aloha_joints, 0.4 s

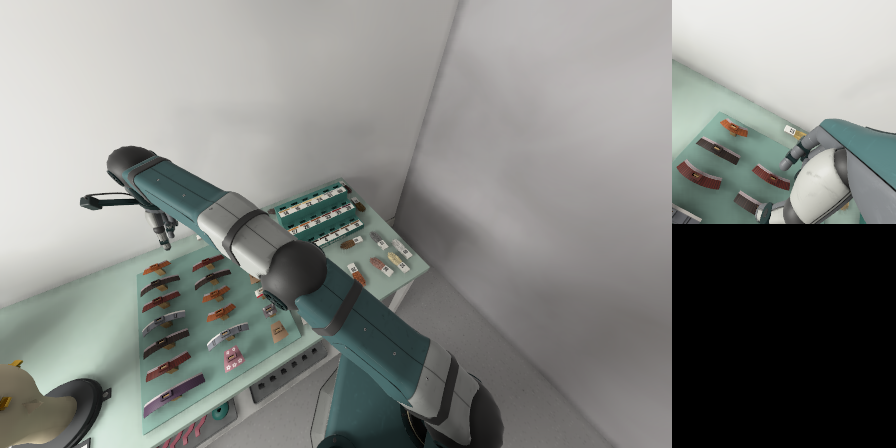R joints -72 54 33 72 39, 248 691 246, -41 -4 -91, 72 60 -35, 28, tips 15 17 124, 15 77 125, 6 44 74. Torso joints 478. Base. Head 13 50. Camera 14 192 715, 63 15 -77, 23 -97 0
[-1.257, 0.946, 0.581, 1.259, 0.683, 0.29, 0.015, 0.017, 0.124, 0.015, 0.077, 0.125, 0.006, 0.044, 0.074, 0.478, 0.000, 0.000, 0.000, 0.233, 0.873]

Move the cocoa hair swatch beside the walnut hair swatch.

[-1.120, 0.933, 0.608, 1.201, 0.545, 0.30, 0.015, 0.017, 0.124, 0.015, 0.077, 0.125, 0.006, 0.043, 0.074, 0.478, 0.000, 0.000, 0.000, 0.234, 0.873]
